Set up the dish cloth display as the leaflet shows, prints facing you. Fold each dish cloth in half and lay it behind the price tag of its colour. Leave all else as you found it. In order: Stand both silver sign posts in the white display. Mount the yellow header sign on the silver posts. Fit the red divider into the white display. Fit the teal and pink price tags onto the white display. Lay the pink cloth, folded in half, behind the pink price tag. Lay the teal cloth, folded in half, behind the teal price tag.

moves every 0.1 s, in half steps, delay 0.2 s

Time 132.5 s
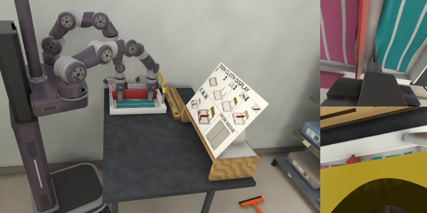C531 R502686574500600500520500402002e466588532 L452688565500600499520499402002e428565561

hold
R499496498500500500518 L499496498500498500517
R499492498 L499492498
R499488498 L499490498
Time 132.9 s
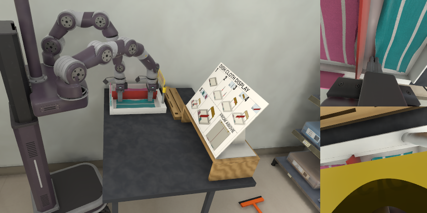C531 R502686574500600500520500402005e466588532 L452688565500600500520500402003e428565561

R498484497 L499484498
R500468493 L499466494
R500446486 L498446485
R496422472 L497424469
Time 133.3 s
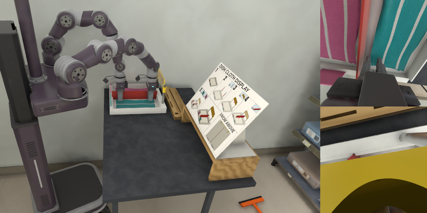C531 R502684574500600500520500402020e466586531 L453685565500600500521500402019e427563561

R491406456 L491408456
R480406442 L481408443
R470412434 L470414434
R465420430 L464420428
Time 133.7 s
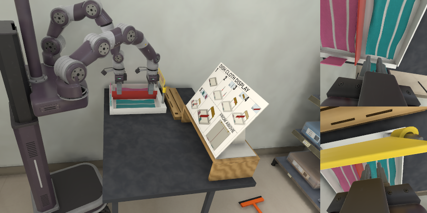C531 R501666567501600501520501402020e464571526 L452668557501600500521500402019e420551556

R465428432 L464428431
R475456457 L475458457
R489484483
L500498500
